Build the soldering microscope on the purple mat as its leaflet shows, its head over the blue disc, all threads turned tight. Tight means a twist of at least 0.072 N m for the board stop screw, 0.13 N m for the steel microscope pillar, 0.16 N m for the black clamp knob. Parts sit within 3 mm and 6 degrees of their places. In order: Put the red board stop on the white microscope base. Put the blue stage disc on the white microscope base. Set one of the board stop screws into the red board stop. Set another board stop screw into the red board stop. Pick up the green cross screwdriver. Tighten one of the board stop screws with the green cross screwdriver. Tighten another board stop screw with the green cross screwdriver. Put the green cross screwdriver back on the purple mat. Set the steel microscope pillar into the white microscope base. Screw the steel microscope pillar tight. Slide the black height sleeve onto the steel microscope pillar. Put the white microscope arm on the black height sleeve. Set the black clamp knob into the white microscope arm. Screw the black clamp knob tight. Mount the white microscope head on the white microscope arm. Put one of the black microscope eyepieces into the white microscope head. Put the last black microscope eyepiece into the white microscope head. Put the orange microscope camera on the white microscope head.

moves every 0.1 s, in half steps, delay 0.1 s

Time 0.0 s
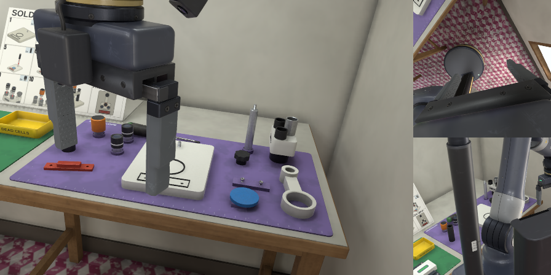C525 R481540318500600501584500446110e412432320

hold
B502497500
B506489500
B513478500
B519468500
B524459500
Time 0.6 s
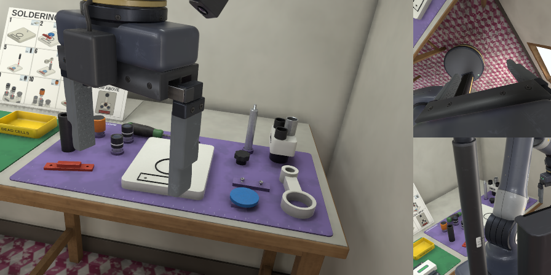C525 R488540318500600501584500446110e418432320

B528453500
R502500500 B531448500
B533446500
B533445500
B530448500
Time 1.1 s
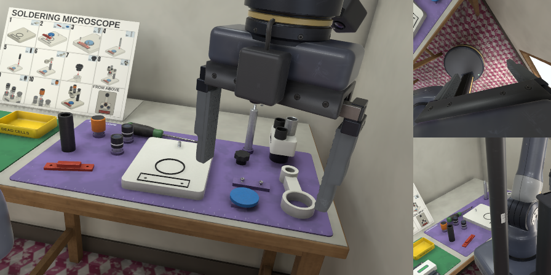C525 R520540317500600501584500446110e448432319

B527453501
B525459501
B520467500
B514477500
B508487500
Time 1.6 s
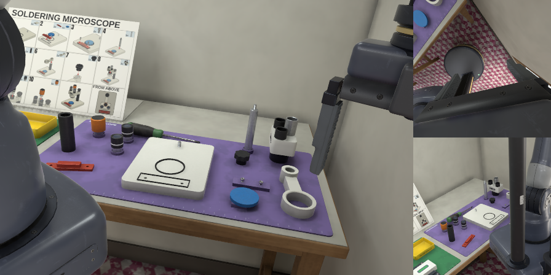C525 R547540316500600501584501446110e476432318

hold
hold
hold
hold
hold
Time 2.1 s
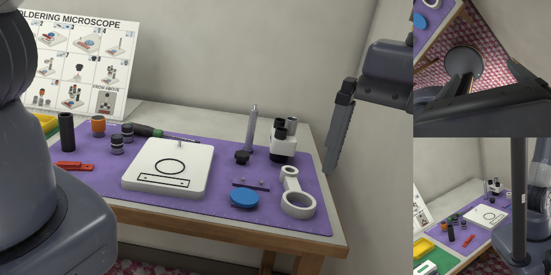C525 R549540316500600501584500447110e480432318

hold
R488478508500502500500
R474464520500506500460
R446486543500512500460
R423524563500518500460
R409542571500520500460
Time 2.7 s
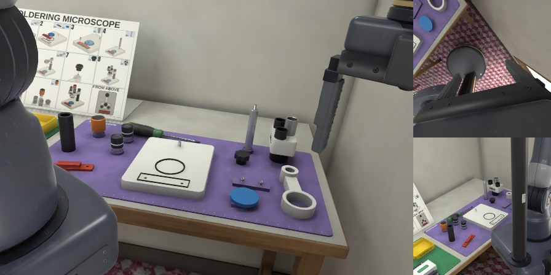C525 R543537321500600501582500442100e473430320

R405546573500522500460
R407544573500522500460
R407546575502522500467
R405546575502520500500
R405546575502520502500
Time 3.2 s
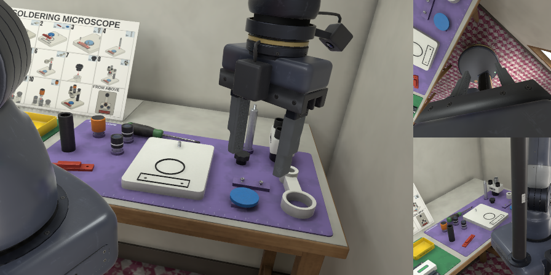C525 R517549341500600500568500427055e462427324

R407546575502522502500
R405548577502522502500
R407546577502522500500
R407546577502522500500
R405546575502522502500
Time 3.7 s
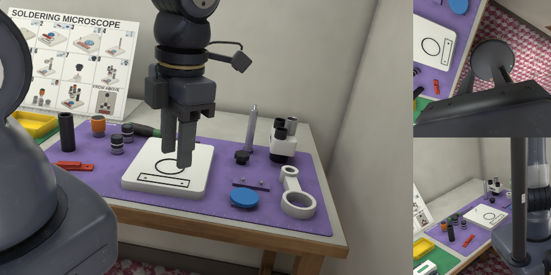C525 R491561361500600500552500415040e462428333

R405548575502522502500
R405548577502522502500
R405546577502520502500
R405546577502520502500
R403546577502522502500
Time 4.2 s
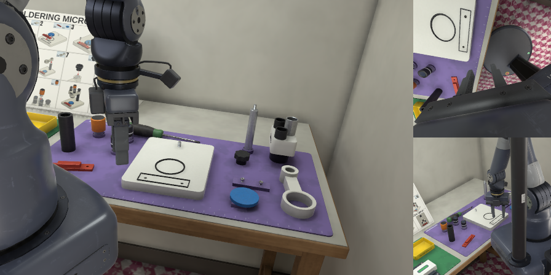C525 R465574380500600500534500406040e458434356

R405546577502522502500
R407546575502522502500
R415542569500520502500
R431534557500516502500
R458520534
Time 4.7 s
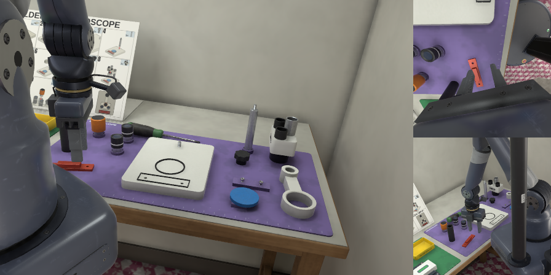C525 R440586400500600500514500401040e443446377

R486506512502502502500
hold
hold
hold
hold
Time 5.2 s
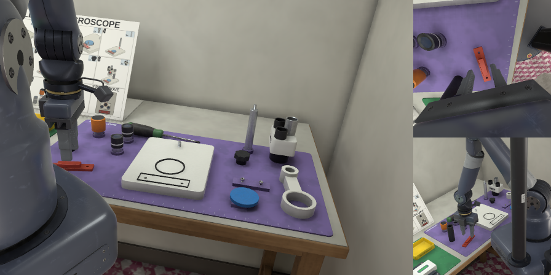C525 R435589404499600500510500401040e439449380

R502498498
hold
hold
R502498498
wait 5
R498514496500502500500
R494530494
R494532496
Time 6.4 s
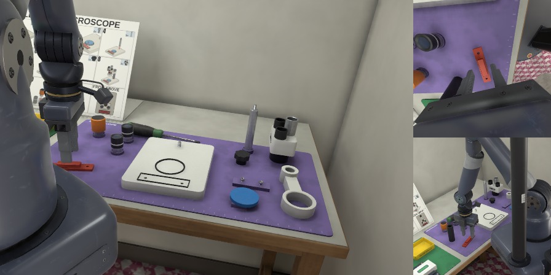C525 R434591404499600500510500400040e439450381

R498526498
R500514498
R502504498
hold
R502500498500500500467
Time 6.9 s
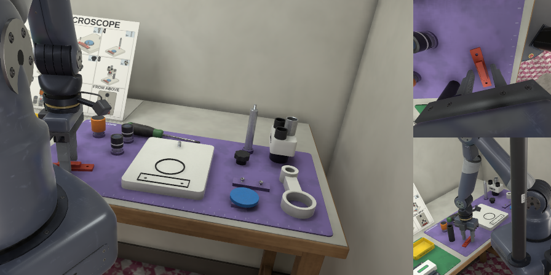C525 R434596403499600500510500400040e438454385

hold
R500498498
hold
hold
hold
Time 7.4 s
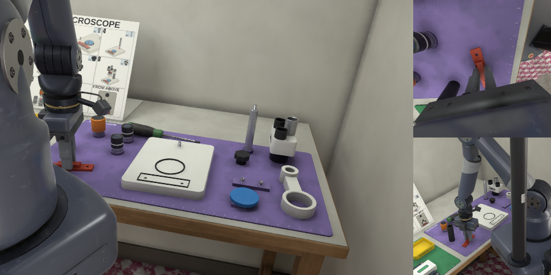C525 R434596403500600500510500400013e438454385

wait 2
R508474498
R520452496500502500500
R552454487500506500500
R586472479500510500500
R606482475500512500500
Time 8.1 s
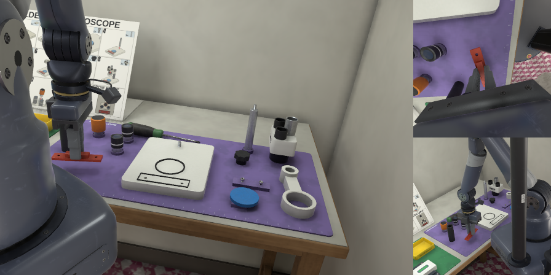C525 R442588402499600500507500400013e442448379

R616486475500514500500
R618490473500514498500
R616490473500514498500
R614492473500512498500
R606498475500512498500
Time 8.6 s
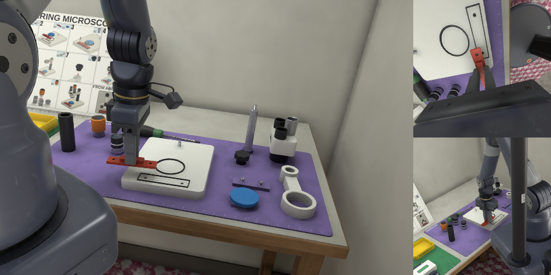C525 R472585395499600500494500400013e464445373

R580512481500508498500
R548526489500504500500
R524520496
R508508498
R500500498
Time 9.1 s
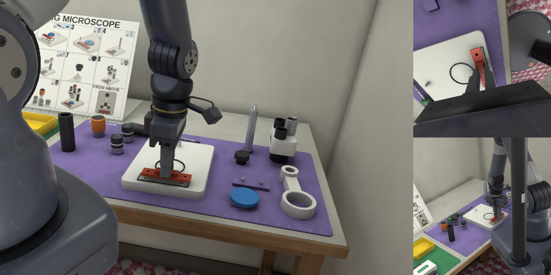C525 R487588392499600500489500401013e477448371

hold
hold
hold
hold
R498498500
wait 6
R496502496500502500500
R492506496
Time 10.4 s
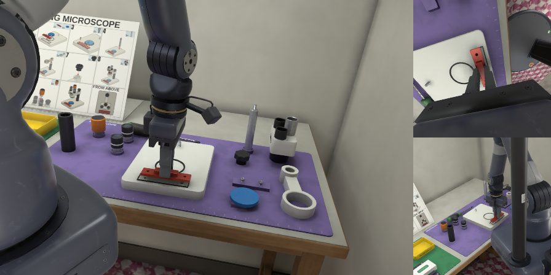C525 R487588392499600500489500401013e477448372

R494510496
R498512498
R500510498
hold
hold
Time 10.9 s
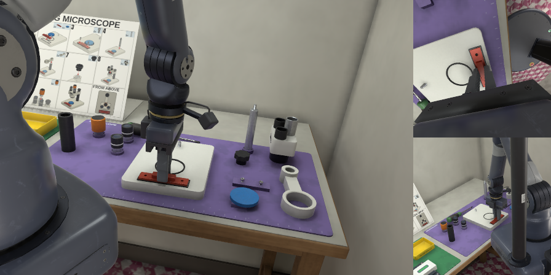C525 R486591392499600500488500401013e477450374

R500502498500500500517
hold
hold
hold
hold
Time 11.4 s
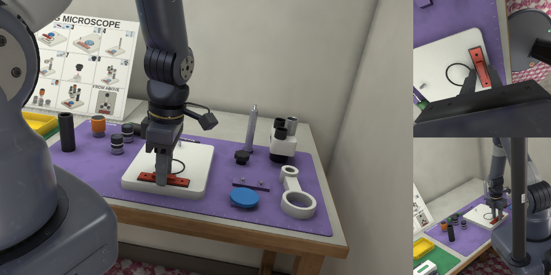C525 R486591392499600500488500401030e477450374

R500498500
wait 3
R508478498500506500500
R520462496500514500540
R552470489500534500540
R582490485500556500540
R600504483500568500537
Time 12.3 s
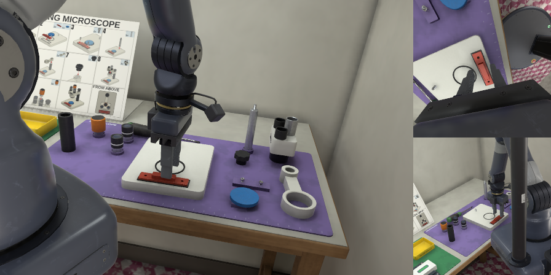C525 R491586391499600500476500403043e478447368

R606510483498572500500
R606512483498570498500
R600512483500568498500
R580508485500556498500
R560506491500540498500
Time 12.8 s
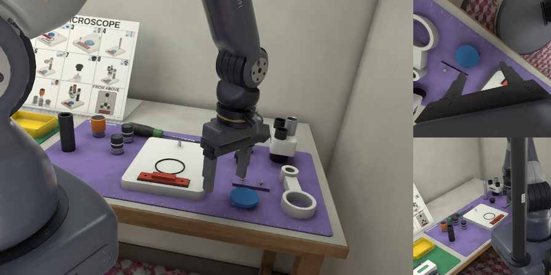C525 R519588387499600500421499438080e495452363

R532502496500522500500
R510500498500506500500
hold
hold
hold
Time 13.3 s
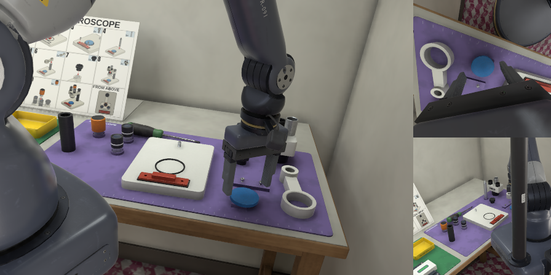C525 R527589386499600500411499454080e499455362

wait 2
R496510498
R496522498
R496526500
R498522500
hold
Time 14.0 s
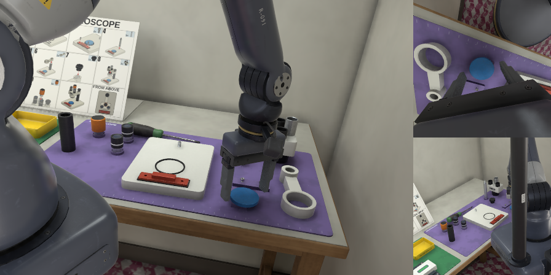C525 R527593386499600500411499454080e501457363

hold
hold
R500500500500500500468
hold
hold
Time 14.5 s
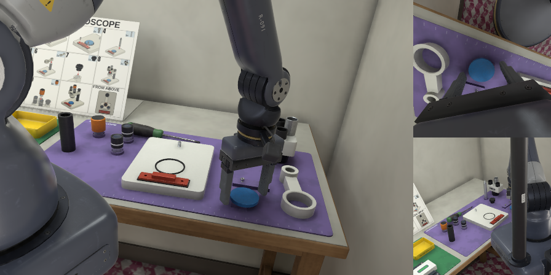C525 R527595386499600500411499454075e501458364

hold
hold
hold
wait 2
R492474502500510500500
R480450508500522500500
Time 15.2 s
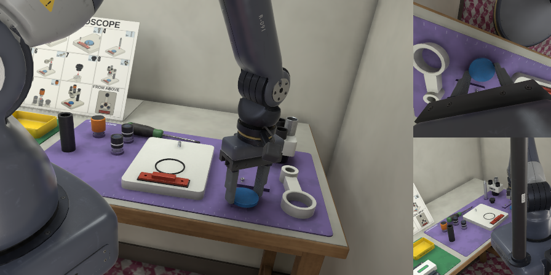C525 R527595386499600500411499454056e501458364

R450456525500530500500
R418474541500536500500
R399484553500540500500
R395488555500540500500
R395494553500540500500
